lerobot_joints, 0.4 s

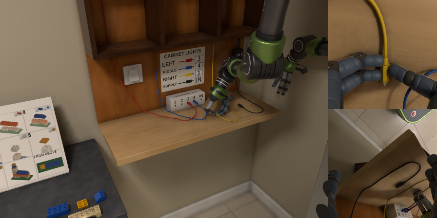R joints 2 -15 106 -4 -56 -140, 431 -188 80, 4 35 -94, -83 53 16, 126, tips 0 -75 146, 12 74 147, -12 74 147. L joints -22 6 71 -35 -96 -61, 445 144 -1, 0 0 -100, -9 100 0, 5, tips 0 15 126, 12 -6 129, -12 -7 130. Torso joints 845. Base. Camera -464 768 590, 83 -33 -45, -39 -92 -4
{"right_j1.pos": 1.5, "right_j2.pos": -15.3, "right_j3.pos": 105.8, "right_j4.pos": -3.9, "right_j5.pos": -55.6, "right_j6.pos": -139.9, "right_grip.pos": 100, "right_thumb_x.pos": 0.0, "right_thumb_y.pos": -74.9, "right_thumb_z.pos": 145.6, "right_index_x.pos": 11.5, "right_index_y.pos": 73.6, "right_index_z.pos": 146.7, "right_middle_x.pos": -11.5, "right_middle_y.pos": 73.6, "right_middle_z.pos": 146.7, "left_j1.pos": -21.7, "left_j2.pos": 5.6, "left_j3.pos": 71.3, "left_j4.pos": -35.3, "left_j5.pos": -96.3, "left_j6.pos": -61.2, "left_grip.pos": 4, "left_thumb_x.pos": 0.0, "left_thumb_y.pos": 15.2, "left_thumb_z.pos": 126.5, "left_index_x.pos": 11.5, "left_index_y.pos": -6.5, "left_index_z.pos": 129.3, "left_middle_x.pos": -11.5, "left_middle_y.pos": -7.4, "left_middle_z.pos": 129.6, "t1.pos": 844.7, "forward.pos": 0.0, "left.pos": 0.0, "turn_left.pos": 0.0}

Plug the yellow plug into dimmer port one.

{"right_j1.pos": 1.5, "right_j2.pos": -15.4, "right_j3.pos": 106.0, "right_j4.pos": -3.9, "right_j5.pos": -55.5, "right_j6.pos": -139.9, "right_grip.pos": 100, "right_thumb_x.pos": 0.0, "right_thumb_y.pos": -74.8, "right_thumb_z.pos": 145.6, "right_index_x.pos": 11.5, "right_index_y.pos": 73.6, "right_index_z.pos": 146.8, "right_middle_x.pos": -11.5, "right_middle_y.pos": 73.6, "right_middle_z.pos": 146.8, "left_j1.pos": -22.3, "left_j2.pos": -1.2, "left_j3.pos": 85.6, "left_j4.pos": -38.4, "left_j5.pos": -97.0, "left_j6.pos": -60.3, "left_grip.pos": 0, "left_thumb_x.pos": 0.0, "left_thumb_y.pos": 6.9, "left_thumb_z.pos": 121.9, "left_index_x.pos": 11.5, "left_index_y.pos": 0.1, "left_index_z.pos": 125.9, "left_middle_x.pos": -11.5, "left_middle_y.pos": 0.0, "left_middle_z.pos": 125.9, "t1.pos": 845.0, "forward.pos": 0.2, "left.pos": 0.1, "turn_left.pos": 0.0}
